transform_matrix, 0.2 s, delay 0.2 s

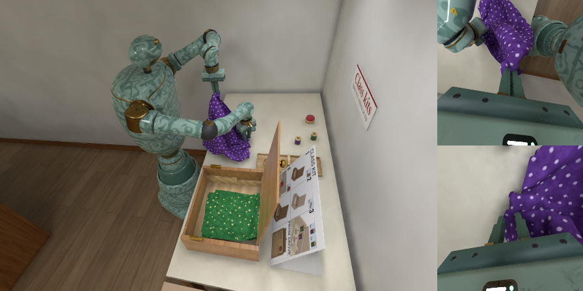R 530 -13 47, -1 1 -100, -76 -65 0, 23. L 382 41 339, 0 0 -100, -99 13 0, 3. Base. Camera 575 -971 959, -16 69 -70, 99 9 -14
right matrix: 0.649 -0.761 -0.006 0.530 -0.760 -0.649 0.011 -0.013 -0.012 -0.003 -1.000 0.047; gripper: 0.023
left matrix: -0.127 -0.992 0.001 0.382 -0.992 0.127 -0.001 0.041 0.001 -0.001 -1.000 0.339; gripper: 0.003
base: 0.000 0.000 0.000

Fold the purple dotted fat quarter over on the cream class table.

right matrix: 0.650 -0.760 -0.006 0.528 -0.760 -0.650 0.011 -0.015 -0.012 -0.002 -1.000 0.046; gripper: 0.000
left matrix: -0.124 -0.992 0.001 0.382 -0.992 0.124 -0.001 0.041 0.001 -0.001 -1.000 0.339; gripper: 0.000
